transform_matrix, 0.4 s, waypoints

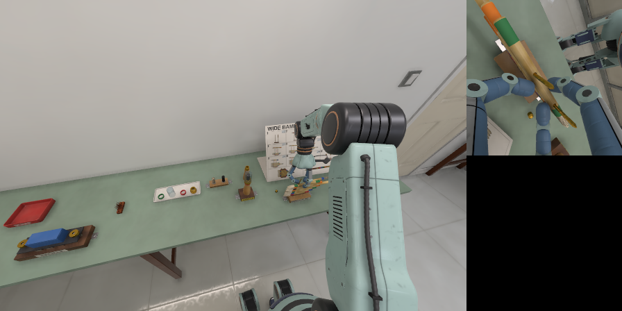R 396 -215 104, -45 0 -89, -47 85 24, 20, tips 0 -21 132, 10 6 148, -19 9 133. Base. Camera 54 192 698, 70 -16 -70, -22 -98 0
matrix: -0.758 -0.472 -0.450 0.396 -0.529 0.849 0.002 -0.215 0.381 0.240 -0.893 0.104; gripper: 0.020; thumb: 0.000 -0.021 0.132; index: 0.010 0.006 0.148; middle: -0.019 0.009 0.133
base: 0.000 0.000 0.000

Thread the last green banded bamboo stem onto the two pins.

matrix: -0.755 -0.477 -0.450 0.396 -0.537 0.843 0.008 -0.215 0.375 0.248 -0.893 0.105; gripper: 0.026; index: 0.019 0.011 0.146; middle: -0.018 0.010 0.133
base: 0.000 -0.001 0.000
